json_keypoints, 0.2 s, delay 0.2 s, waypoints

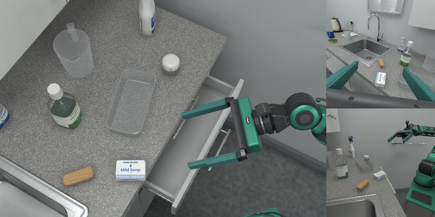R 525 82 1181, 15 91 -38, 98 -19 -7, 128. Camera 219 240 2054, 42 -12 -90, -27 -96 0
{"arm": {"points": [507.4, -27.4, 1226.1, 452.7, 96.3, 1186.4, 597.6, 68.3, 1175.3]}}

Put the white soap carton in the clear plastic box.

{"arm": {"points": [527.2, 62.6, 1192.9, 492.9, 164.2, 1118.6, 593.1, 143.1, 1114.2]}}
